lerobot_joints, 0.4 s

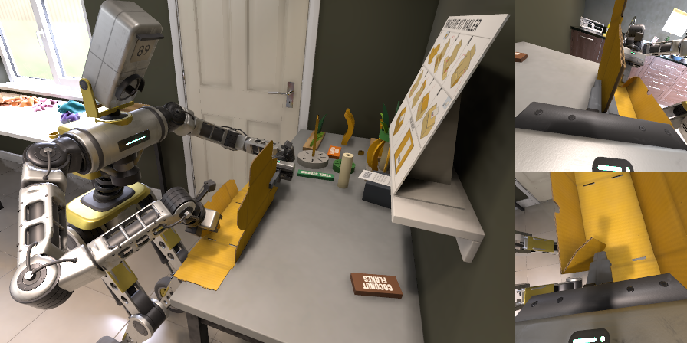R joints 56 38 -59 114 86 -74 149, 384 -19 862, -4 62 -79, 99 10 3, 0. L joints 34 53 -32 87 141 -68 101, 474 183 929, 11 -99 -9, -99 -12 5, 2. Torso joints 321. Base. Camera 795 -565 1407, -39 79 -47, 89 45 2
{"right_j1.pos": 56.2, "right_j2.pos": 37.8, "right_j3.pos": -59.1, "right_j4.pos": 113.7, "right_j5.pos": 86.3, "right_j6.pos": -73.6, "right_j7.pos": 149.1, "right_grip.pos": 0, "left_j1.pos": 34.1, "left_j2.pos": 52.7, "left_j3.pos": -31.6, "left_j4.pos": 87.1, "left_j5.pos": 141.1, "left_j6.pos": -68.2, "left_j7.pos": 101.4, "left_grip.pos": 2, "t1.pos": 320.7, "forward.pos": 0.0, "left.pos": 0.0, "turn_left.pos": 0.0}

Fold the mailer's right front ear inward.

{"right_j1.pos": 55.0, "right_j2.pos": 35.1, "right_j3.pos": -61.3, "right_j4.pos": 115.8, "right_j5.pos": 81.8, "right_j6.pos": -72.0, "right_j7.pos": 153.3, "right_grip.pos": 0, "left_j1.pos": 34.0, "left_j2.pos": 52.7, "left_j3.pos": -31.7, "left_j4.pos": 87.1, "left_j5.pos": 141.1, "left_j6.pos": -68.1, "left_j7.pos": 101.4, "left_grip.pos": 0, "t1.pos": 320.5, "forward.pos": -0.1, "left.pos": 0.0, "turn_left.pos": 0.0}
